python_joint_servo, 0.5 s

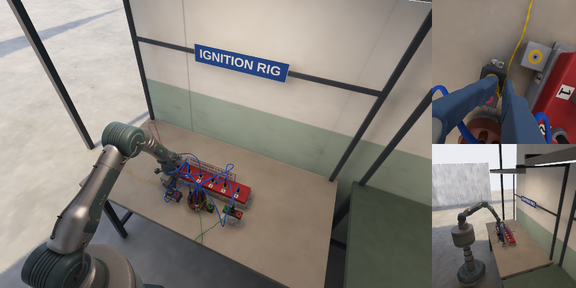R joints 16 60 92 -1 27 95, 593 -160 58, 0 -1 -100, 94 -35 1, 14. Torso joints 330. Base. Camera -141 -449 1179, 70 5 -71, 9 -100 2
arm.servo_j([0.276, 1.054, 1.608, -0.012, 0.471, 1.659])
arm.gripper.move(0.014)
torso.move(0.330)
base.move(0.000, 0.000, 0.000)

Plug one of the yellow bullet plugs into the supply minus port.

arm.servo_j([0.279, 1.058, 1.604, -0.001, 0.473, 1.649])
